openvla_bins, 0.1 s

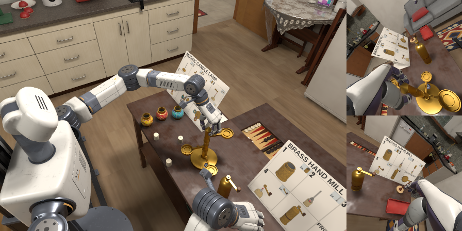R 189 320 708, 0 69 72, 98 -16 15, 96, tips 15 -12 123, 21 106 124, 4 106 125, -13 107 122, -28 104 102. L 156 66 1057, -1 69 73, -77 -47 43, 26, tips 16 -25 124, 24 -64 126, 6 -68 125, -9 -40 66, -21 -39 59. Base. Camera 1044, 0 -69 -72

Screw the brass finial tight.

128 128 128 128 128 128 255 128 128 128 128 128 128 128 128 128 128 128 128 128 128 128 128 128 128 127 124 124 56 128 124 127 128 130 127 128 131 127 128 128 128 128 128 128 128 128 128
